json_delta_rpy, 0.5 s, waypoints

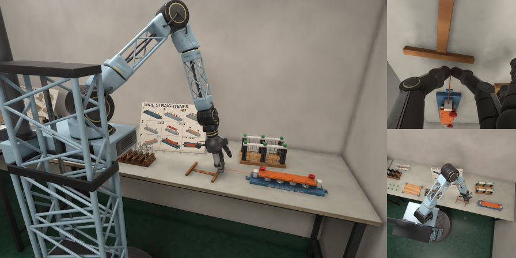R 420 -449 41, 1 -31 -95, 100 2 0, 0, tips 0 -13 175, 30 114 165, 0 8 178, -30 114 165. Base. Camera -631 -599 653, 90 26 -36, 29 -96 2

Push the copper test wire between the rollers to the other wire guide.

{"arm": {"position": {"x": -0.6, "y": -59.7, "z": 0.8}, "rotation": {"roll": 0.1, "pitch": 0.0, "yaw": 0.0}, "thumb": {"thumb_x": 0.0, "thumb_y": 3.5, "thumb_z": -1.6}, "index": {"index_x": 0.0, "index_y": -8.0, "index_z": 5.0}, "middle": {"middle_x": 0.0, "middle_y": -6.3, "middle_z": -2.7}, "ring": {"ring_x": 0.0, "ring_y": -9.3, "ring_z": 5.8}}, "base": {"forward": -0.2, "left": 0.0, "turn_left": 0.0}}
